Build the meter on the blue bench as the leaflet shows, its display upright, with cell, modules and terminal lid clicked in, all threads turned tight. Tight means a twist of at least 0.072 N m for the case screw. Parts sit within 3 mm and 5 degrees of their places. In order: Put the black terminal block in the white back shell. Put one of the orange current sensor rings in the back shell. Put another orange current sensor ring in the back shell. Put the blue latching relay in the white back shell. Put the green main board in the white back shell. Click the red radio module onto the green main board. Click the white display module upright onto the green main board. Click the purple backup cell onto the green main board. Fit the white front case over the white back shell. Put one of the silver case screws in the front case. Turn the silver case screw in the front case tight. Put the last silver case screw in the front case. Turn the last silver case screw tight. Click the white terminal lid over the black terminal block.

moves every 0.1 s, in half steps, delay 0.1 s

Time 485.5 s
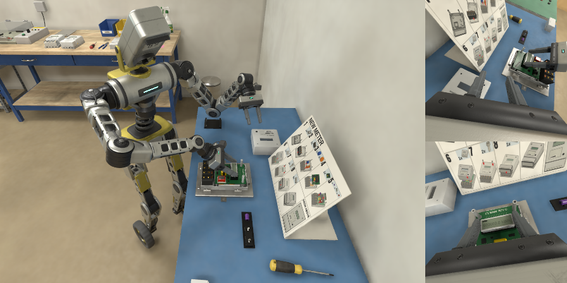C539 R524694445578563501501500400068e423638407 L547668493520565426403500474044e498689559

R500520500
R500526500
R500530500
R500534500
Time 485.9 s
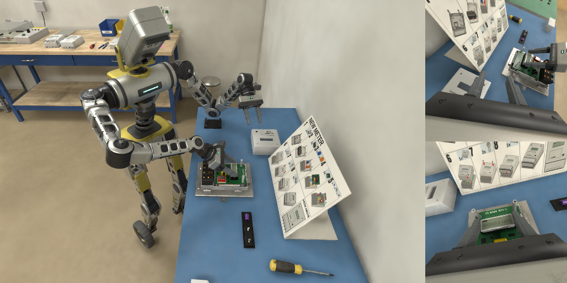C539 R524694445578562500501500400069e423639408 L547668493520564426403500474044e498689559

R500538500
R503502498501500502500
R502502499
hold
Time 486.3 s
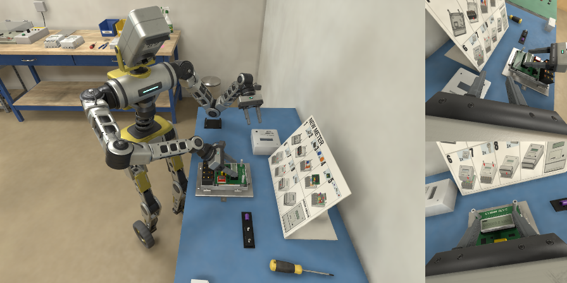C539 R524694445579562501501500400068e422640407 L547669493520565426403500474044e498689559

hold
R500504500
hold
R500500500500500500500
hold
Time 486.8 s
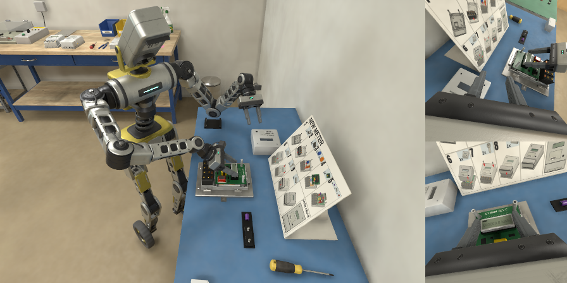C539 R524694445579561500501500400068e422640407 L547668493520565426403500474044e499689559

hold
hold
R500500500500500500510
R500500500500500500509
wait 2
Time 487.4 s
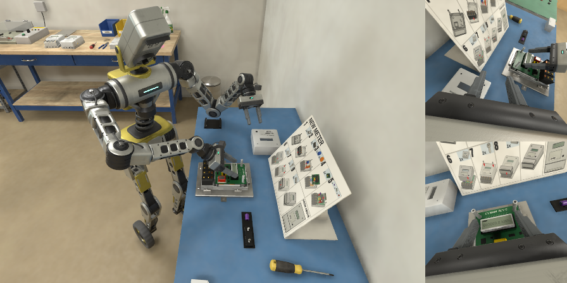C539 R524694445579561500501499400078e422641407 L547669493520565426403500474044e499689559

hold
hold
R500486500502502503500
R500472500
R500464500499500503500
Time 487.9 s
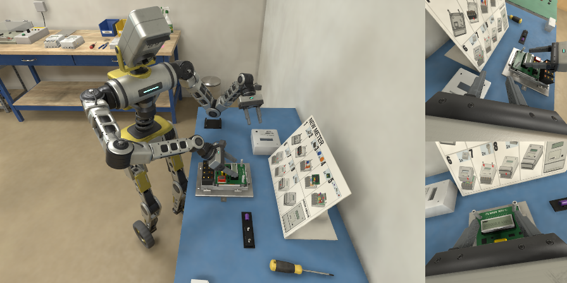C539 R524692444578562500500500400077e422639407 L547669493520565426403500474044e498689559

R498468501
R500478500
hold
hold
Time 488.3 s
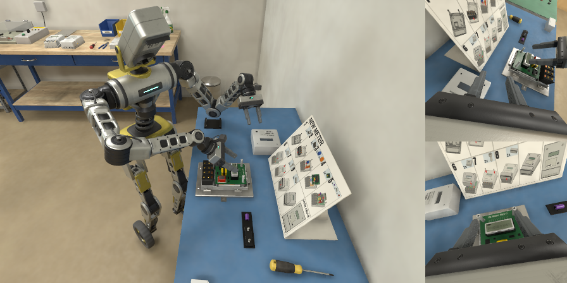C539 R524686445578563500500500400077e422635407 L547669493520565426403500474044e498689559

hold
B501500503
B503500512
B507500526
L501502502 B510500540
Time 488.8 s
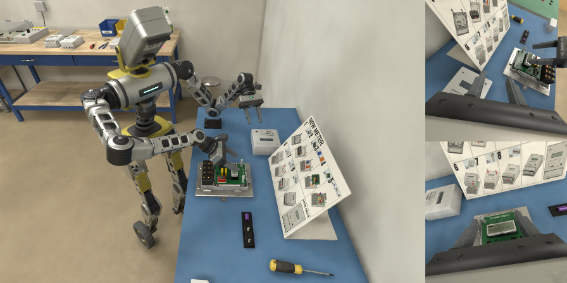C539 R526686447578563502503500400077e424635406 L548668496522565427404500472044e498689560

B513501551
R501500502 L501500502 B516501561
R502500503 L501500502 B518501568
B519501574
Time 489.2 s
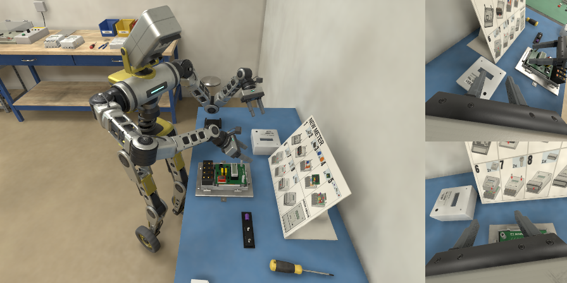C539 R541686462576563514519500402077e444635406 L554668515533565431410500457044e495689568

B519502576
L499500503 B519502575
B518501572
L500500500 B517501566
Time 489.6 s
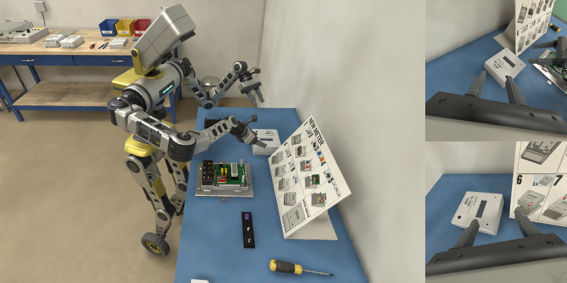C539 R556686488571563531540500408077e474635411 L558669542547565440422500438044e488689581

B515501558
B512500548
R499500498 L501500497 B509500537
B506500523
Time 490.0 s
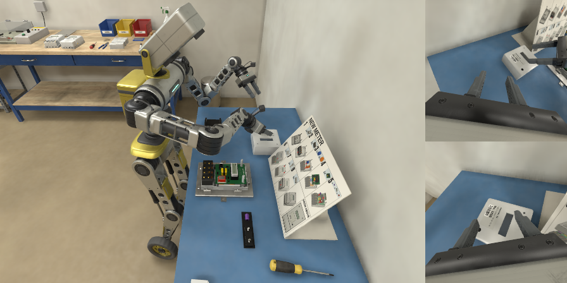C539 R563686508565563542554500416077e497635420 L556669561557565449433500426044e480689589

B503500511
R501500497 L501500497 B500500513
B500500528
R499500503 L499500503 B500500545
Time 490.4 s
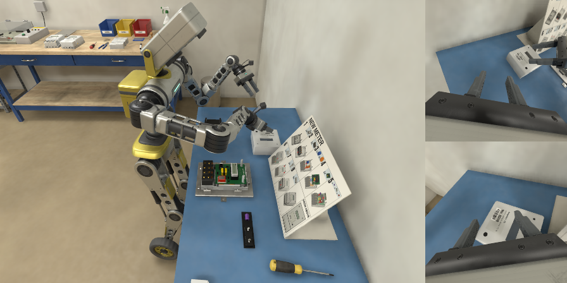C539 R564686513563563546559500419077e503635423 L554669566559565452437500423044e477689591

B500500554
R499500503 L499500503 B500500552
B500500541
B500500522
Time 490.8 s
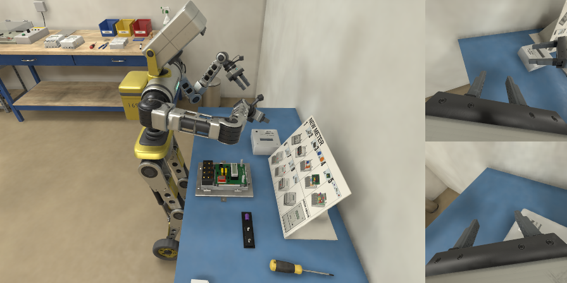C539 R561686534555563554570500429077e514635434 L544669585566565461449500414044e465689597

R501500497
L502500496
R501500497
hold
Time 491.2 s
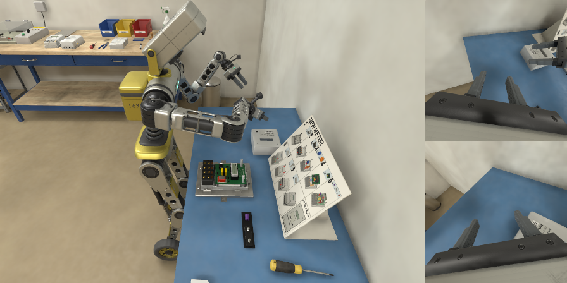C539 R561686536554563556572500430077e517635437 L542668587567565463451500413044e461689598

hold
R497478483500496500460
R493458462498492501500
R489460432498488501500
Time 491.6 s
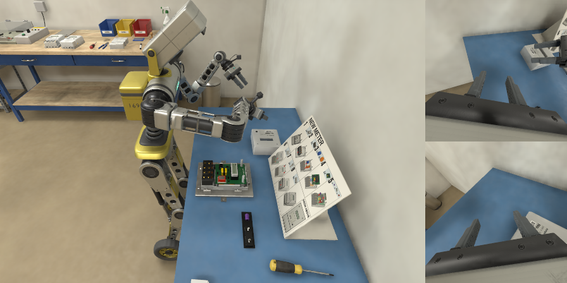C539 R560683534553563556573500432057e516634436 L542669587566565462451500413044e461689598

R485476409498486501500e471456410 Le500500500
R482488396497486502500
R481494395497486502500
R480500393498484504500
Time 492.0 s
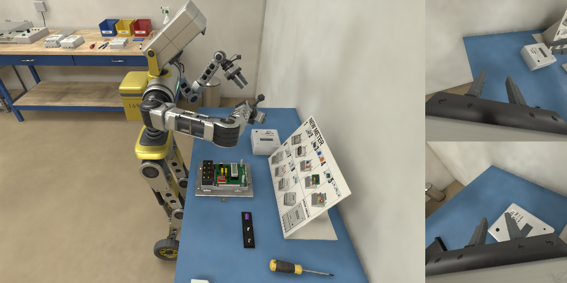C539 R557678515547565560579499439037e511625418 L542669587567565462451500413044e461689598

R480502393499484503500e440460419
R480500393498486501500e437458430
R480500393497486502500e431474432
R481500395497486502500
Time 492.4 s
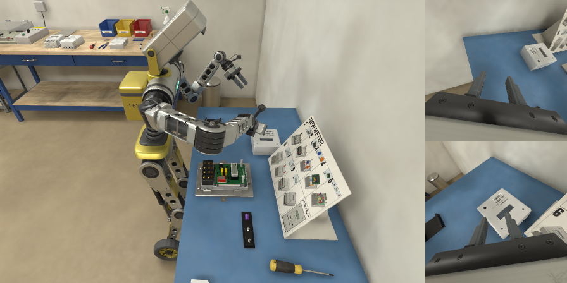C539 R553678492540566564585499448037e498617401 L542669587567565462451500413044e461689598

R479500396497484502500
R478500394497484502500
R478500394498484501500
R480500393498486501500
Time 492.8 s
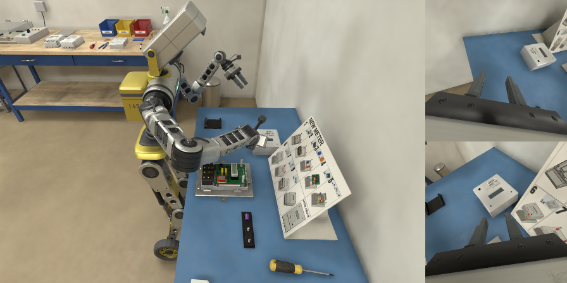C539 R548678469532568566590499457037e482622387 L542668587566565462451500413044e462689598

R480502393497486502500
R478500394497486502500
R478500394497484502500
R478500394497484502500
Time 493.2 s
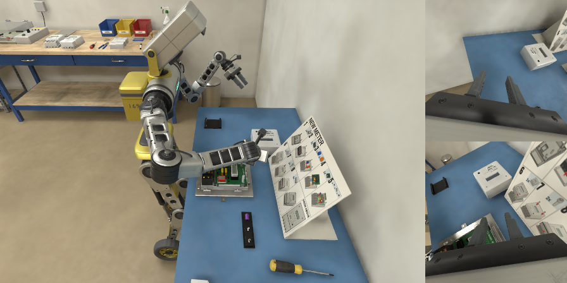C539 R544677447525569568594500467037e467626380 L542669587567565462451500413044e462689598

R478500394497486502500
R478500394497486502500e478498495
R478500394497486502500e486496497
R478500394497486502500e495498499
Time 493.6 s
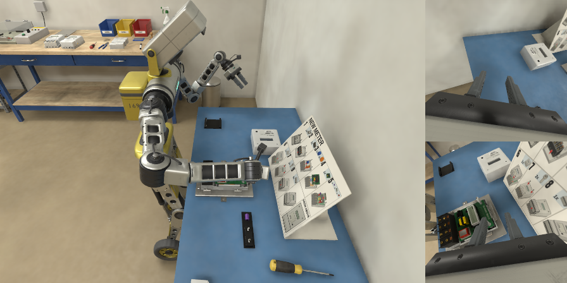C539 R539677424516570569597500477037e460627378 L542668587567565462451500413044e461689598

R477504392497486502500e503502501
R478506394497484502500e513500502
R479516398497484502500e524502504
R481538411497484502500e536506509
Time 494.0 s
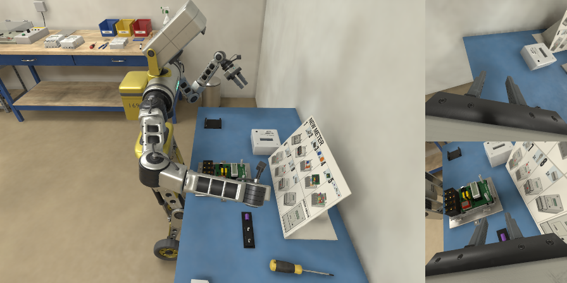C539 R534678401508571569599501488037e459627378 L542668587567565463451500413044e461689598

R483560426497486502500e544510511
R489562455497488502500e540510513
R496554481
R498534497498496501500
